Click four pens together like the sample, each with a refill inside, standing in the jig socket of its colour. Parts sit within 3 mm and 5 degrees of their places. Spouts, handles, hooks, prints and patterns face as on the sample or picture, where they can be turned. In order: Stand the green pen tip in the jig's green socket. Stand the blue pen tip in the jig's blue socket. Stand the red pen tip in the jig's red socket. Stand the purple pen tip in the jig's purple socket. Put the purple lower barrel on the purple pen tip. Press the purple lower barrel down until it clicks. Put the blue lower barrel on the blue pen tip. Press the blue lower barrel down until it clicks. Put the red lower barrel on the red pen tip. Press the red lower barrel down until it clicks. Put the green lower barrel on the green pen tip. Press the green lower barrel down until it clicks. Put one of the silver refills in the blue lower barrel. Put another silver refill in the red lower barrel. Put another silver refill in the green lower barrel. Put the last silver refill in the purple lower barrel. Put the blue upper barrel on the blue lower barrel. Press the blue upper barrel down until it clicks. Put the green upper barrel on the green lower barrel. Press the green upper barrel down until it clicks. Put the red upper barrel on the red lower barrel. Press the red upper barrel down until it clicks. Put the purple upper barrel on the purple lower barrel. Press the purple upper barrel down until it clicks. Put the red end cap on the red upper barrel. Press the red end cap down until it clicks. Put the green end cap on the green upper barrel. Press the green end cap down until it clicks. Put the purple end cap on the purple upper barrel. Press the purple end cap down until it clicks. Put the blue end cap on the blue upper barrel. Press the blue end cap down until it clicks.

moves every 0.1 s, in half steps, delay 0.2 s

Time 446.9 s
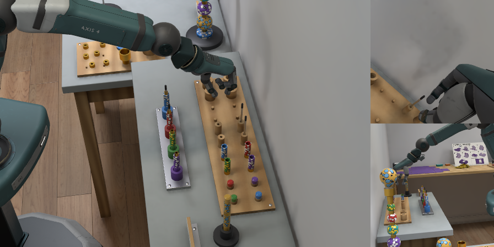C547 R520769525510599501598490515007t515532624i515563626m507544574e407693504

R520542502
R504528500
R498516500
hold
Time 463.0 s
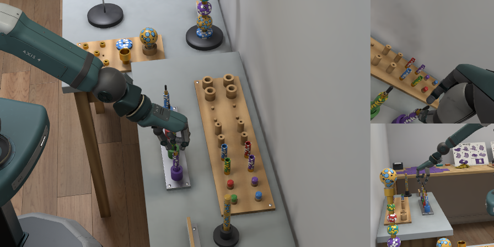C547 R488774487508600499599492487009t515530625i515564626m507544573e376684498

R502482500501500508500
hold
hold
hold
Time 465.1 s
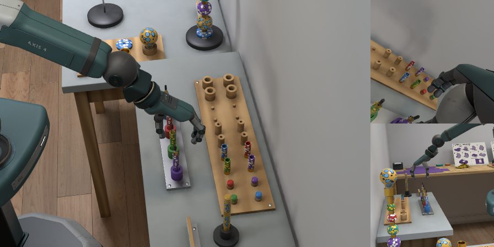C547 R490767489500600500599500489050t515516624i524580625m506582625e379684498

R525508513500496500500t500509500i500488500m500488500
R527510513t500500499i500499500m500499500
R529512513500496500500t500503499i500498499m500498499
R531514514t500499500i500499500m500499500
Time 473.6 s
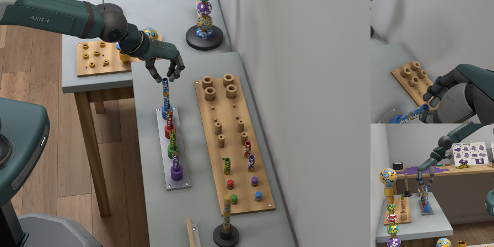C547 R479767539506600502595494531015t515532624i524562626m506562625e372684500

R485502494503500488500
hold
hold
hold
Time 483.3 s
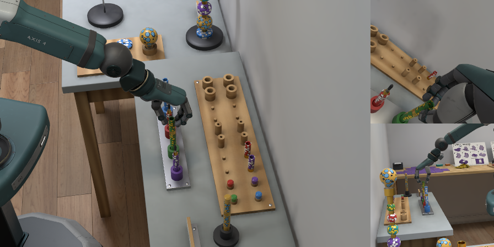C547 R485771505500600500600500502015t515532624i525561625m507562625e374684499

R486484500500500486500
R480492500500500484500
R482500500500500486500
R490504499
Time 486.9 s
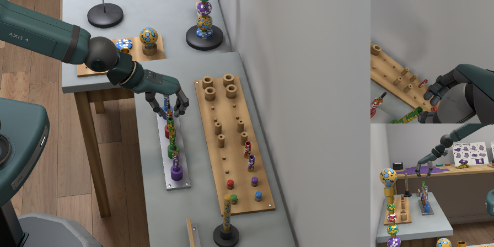C547 R487763505511599500599489502021t515529624i524565625m506565625e372684499

R597536497499500506500
R595542495499500506500
R595548495499502506500
R593552497500502504500
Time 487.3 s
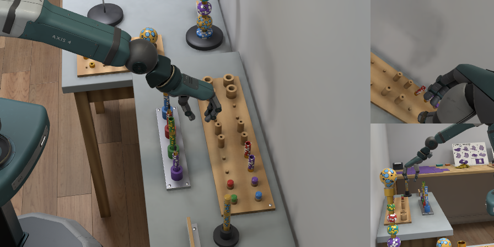C547 R507770504504600500600496502021t515529624i524565626m506565625e396688499

R587556498500500504500
R571564498500500502500
R553566496
R529552497
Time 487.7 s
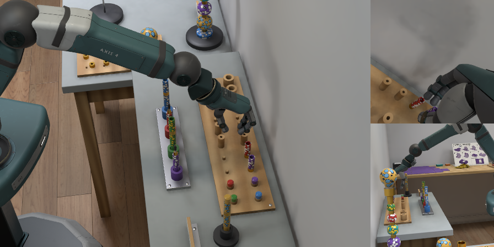C547 R526781504499600500600501501021t515529624i524565626m506565625e417699499

R508538499
R500520500
R500510500
hold
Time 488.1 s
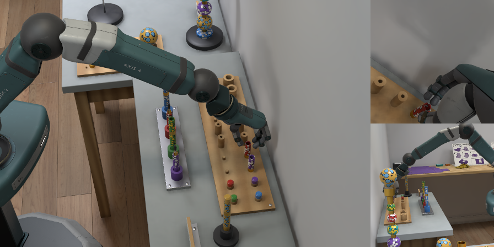C547 R532792504500600500600500501021t515529624i524565626m506565625e423703499

hold
Rt500501500i500498500m500499500
R498500498t500504499m500498499
Rt501507498i500496499m500496499
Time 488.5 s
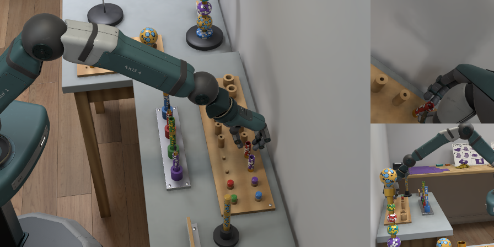C547 R532793504500600500600500501021t515529624i524565626m506565625e423703499

Rt500504500i500494500m500495500
hold
Ri500496500m500496500
Rt500503501i500494500m500495500
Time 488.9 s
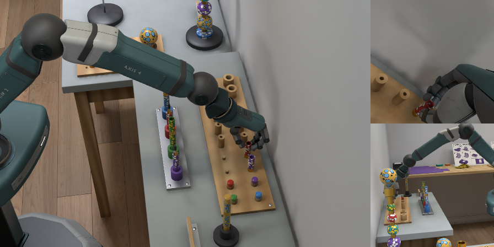C547 R532793503500600500600500501011t515534624i524559626m506560625e423703499

Rt500499500i500494500m500495500
Rt500502499i500499499m500500499
Rt501507497i499499498m500499498
Rt501513496i499498498m500498498
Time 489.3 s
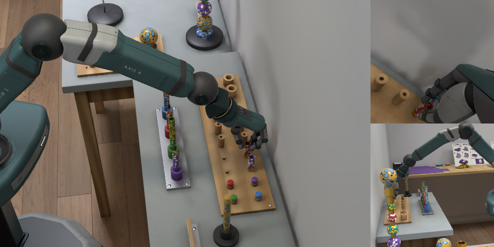C547 R532792503500600500600500501009t515532625i524555626m506557625e423703499

Ri499496498m500496498
R498498500i499494498
R498488500
R498476500m499495498
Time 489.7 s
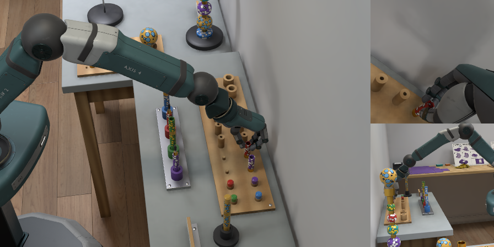C547 R532793503500600500600500501007t515535624i524557625m507558625e423703499

R485460504
R470446513500498500500
R452440519500496500500
R439440523500496500500
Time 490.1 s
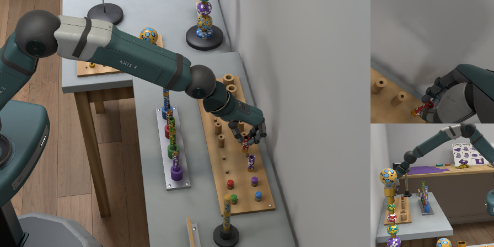C547 R528784505500600500600500501007t515535624i525556625m506558624e417699499

R430444528500494502500
R428448530500494502500
R426450530500494500500
R424452532500494502500
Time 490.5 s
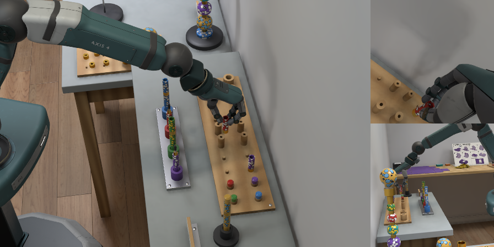C547 R514772510501600500600499505007t515535624i524556625m506558624e402690500

R422456531500492502500
R422462531500492502500
R422468533500492502500
R426474532500492502500
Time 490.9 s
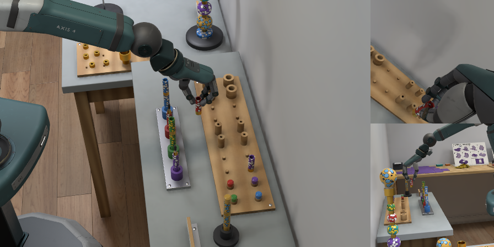C547 R496763516501600500599500511007t515535624i524556625m506558624e384685500

R440492527500492502500
R458510519500494500500
R479516512
R493512505
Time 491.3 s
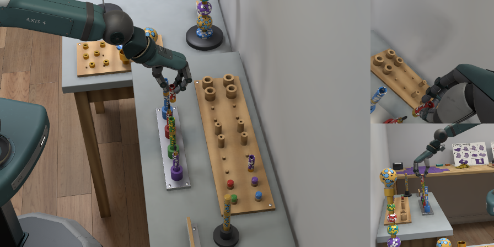C547 R483761522501600500599499517007t515535624i524556625m506558624e371684499

hold
R502504502
hold
hold
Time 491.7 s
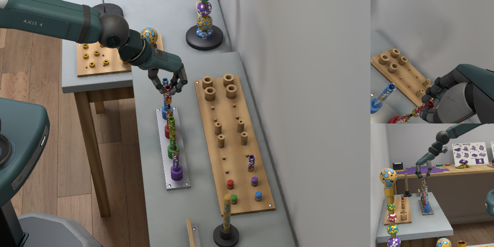C547 R482762522500600500599500517007t515535624i524556625m506558624e371684499

hold
R498502498
R498506498
R500514498
R500522498
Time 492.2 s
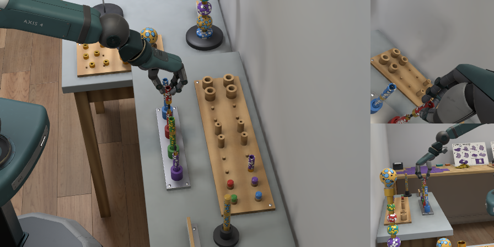C547 R482763522500600500599500517007t515535624i524556625m506558624e371684499

R500530500
R500534500
R500528500
R498518500
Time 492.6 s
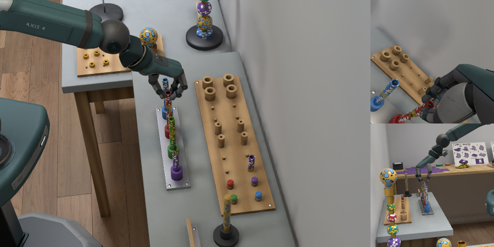C547 R482768522500600500599500517007t515535624i524556625m506558624e374684500

hold
hold
R500500500
hold
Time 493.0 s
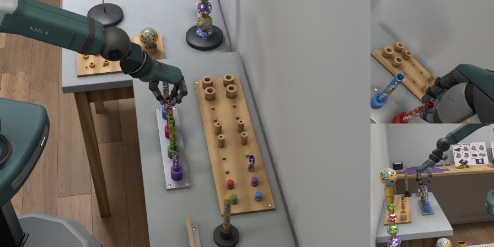C547 R482771522500600500599500517007t515535624i524556625m506558624e374684500

Rt500507498i498496499m500497499
Rt500502500i499499500m500499500
Rt500499500i500501500m500501500
Rt500498500i501502500m500502500
hold
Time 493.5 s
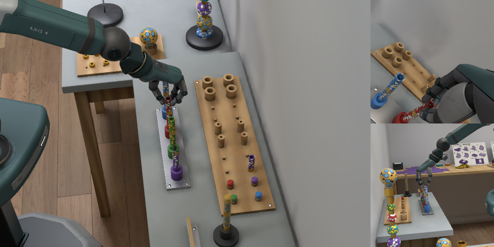C547 R482771522500600500599500517008t515534624i524557625m506558625e374684500

hold
R500498500
R500486500500500498500i500502500m500501500
R498474500500500496500i499503500
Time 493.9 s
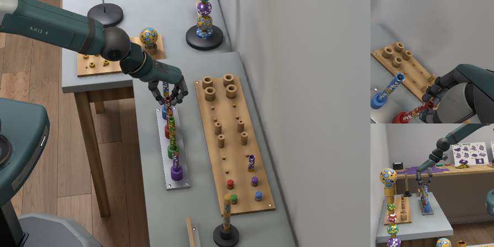C547 R482771522500600500599500517012t515533624i525559625m506560625e374684500

R492474499501500490500m500501500
R486482498504500486500t500499500
R482494496504500484500m501501501
R482502496502500486500t500499501
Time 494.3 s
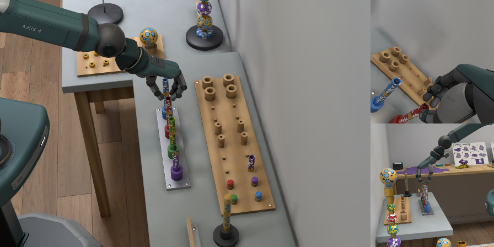C547 R481767522507600501598493517014t515533624i524562625m506561625e369684499

R488502497501500492500
hold
hold
hold
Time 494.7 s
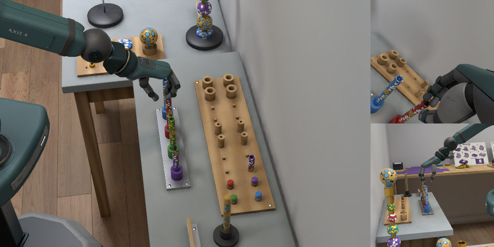C547 R479767521514599502598486517015t515532625i524562625m507562626e364684498

hold
R500504500
R502510500
R502514500
R500516500
R498524500
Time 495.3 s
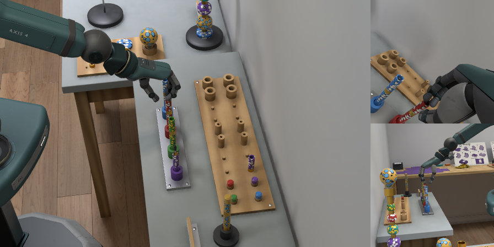C547 R479768521514599502598486517015t515532625i524562625m507561625e365684498

R498532500
R496536498m499502501
R496538498
R498540498m500503502
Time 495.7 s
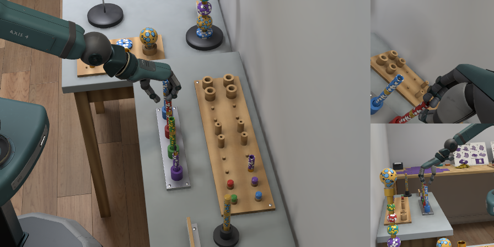C547 R479768522516599503597483517014t515532625i524561625m507560624e365683498

Ri501502501m500504502
R496538498i501503502
Rm500505503
hold
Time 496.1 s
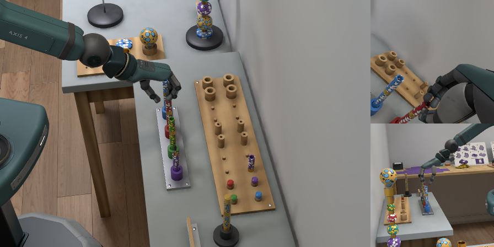C547 R479768522518598503597482517014t515532625i523561624m506560624e365684498

R496528498
R496518498
R498510498
R500504498i501500501
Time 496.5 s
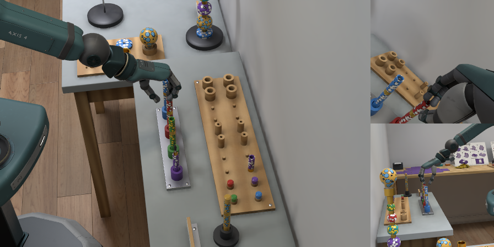C547 R479768522517599503597483517016t515532625i524563626m506563625e364684498

R500502500i501499500m500501502
R500500500
R500498500i500498499m500500501
R500496500i499499499
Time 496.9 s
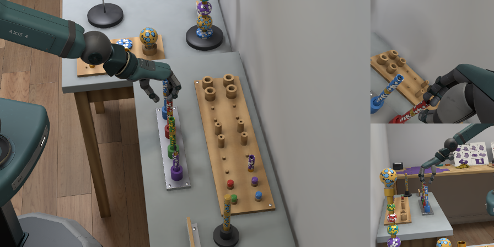C547 R479768521514599502597485517017t515532625i525563626m506564626e365684498

R500492500m500499499
R502486500t500497500i499503500m500501499
R513482493500502502500m500501498
R528482485499506506500
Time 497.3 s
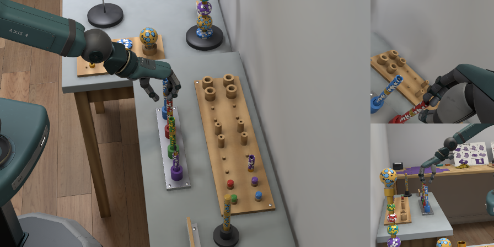C547 R479766521514599502598486517016t515532625i524562625m506563627e364684498

R554492472499508508500
R573506462499510508500
R586518455499512506500
R588526450499512506500
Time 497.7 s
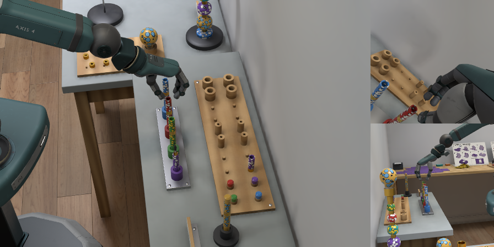C547 R487764517509600501599491512021t515529625i523564626m506565625e375684499

R589530448499512506500
R588534450499510506500
R586538451499510506500
R584542451499510506500
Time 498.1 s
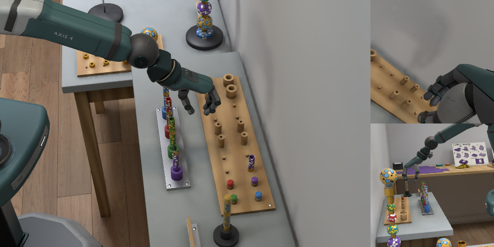C547 R506769507503600500600497503021t515529625i523565626m506565625e396688499

R582546453500508502500
R578552455500508500500
R565556461500506498500
R550558471
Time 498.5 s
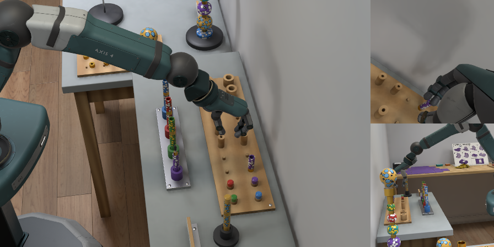C547 R524779497499600500600501497021t515529625i523565626m506565625e415697497

R526550485498502498500
R509538493
R500522498500500498500
R500510500
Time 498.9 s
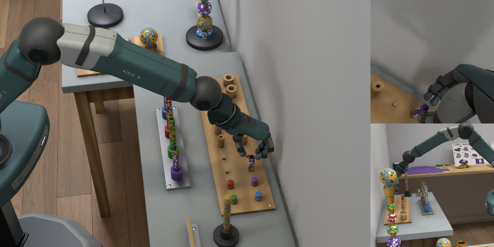C547 R533790493499600500600501494021t515529625i523565626m506565625e423704495

hold
hold
hold
Rt500507500i500494500m500496501
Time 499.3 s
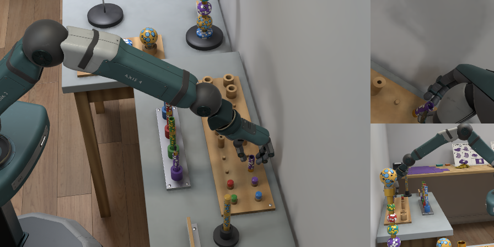C547 R533792492500600500600500494021t515529625i523565626m506565625e424704495

hold
Rt500507500i500494500m500495500
Rt500506499i500494499m500494499
Rt500501499i500494499m500496499
Rt500505498i500498499m500498499
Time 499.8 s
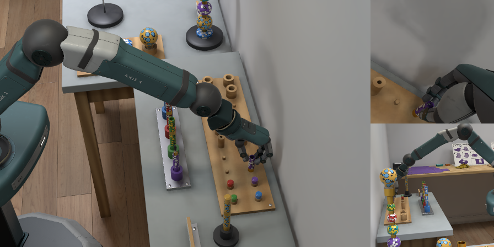C547 R533792492500600500600500494010t515535625i524558626m506560626e424704495

Rt501510497i499498499m500497498
Rt502515495i499497498m500496497
R500494500i499495498m500495498
R500484500t501512496i499494498
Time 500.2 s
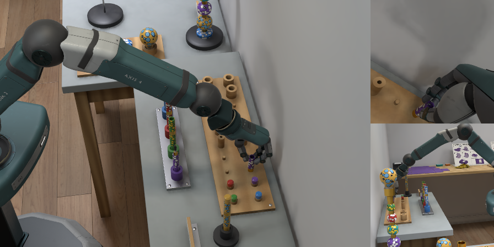C547 R533792492500600500600500494008t515536624i524558625m506560625e424704495

R490468499i499493498m499494498
R474450497
R456438495500502500500i498493498
R438436493
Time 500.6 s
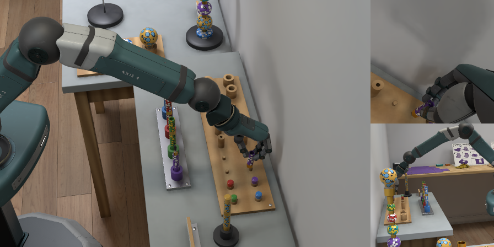C547 R531786492500600500600500494007t516537624i525558625m506560625e420701495

R426438492500502502500
R421442491500504502500
R417446490
R414448492500504500500
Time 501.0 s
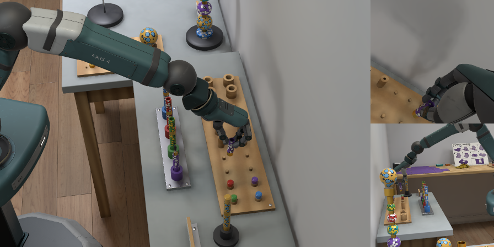C547 R516772491500600500600500492007t516537624i524558626m506559625e403691496

R414454492
R415460490500504502500
R423472491
R436490493500502502500
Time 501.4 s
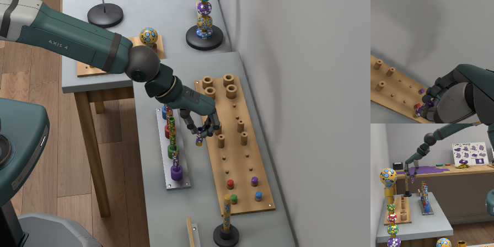C547 R497762489501600500599499489007t516537624i524558626m506559625e383685497

R460504493500502502500
R484510496t500511497
R496510498
R500508500
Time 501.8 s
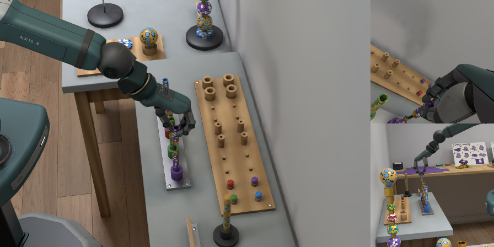C547 R487761488501600500599499488007t515537624i524558626m506559625e374684498

hold
hold
hold
R500502500
R500506502
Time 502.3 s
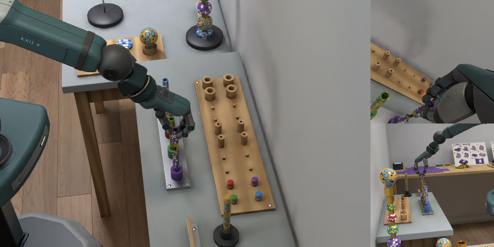C547 R487762488500600500599500488007t515537624i524558626m506559625e374684498

R500514502
R500522502
R500530500
R500534500
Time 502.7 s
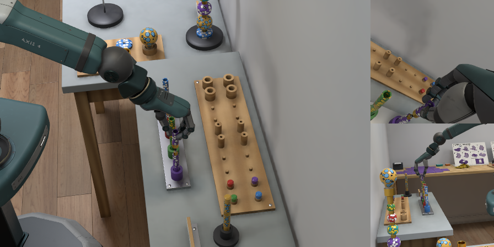C547 R487765488500600500599500488007t515537624i524558626m506559625e375684498

R498528498
R498518498
R498508498
hold
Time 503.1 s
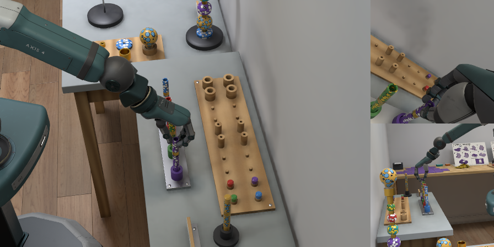C547 R487771488500600500599500488007t515537624i524557626m506559625e378684498

hold
hold
hold
Rt500508497i499495498m500496498
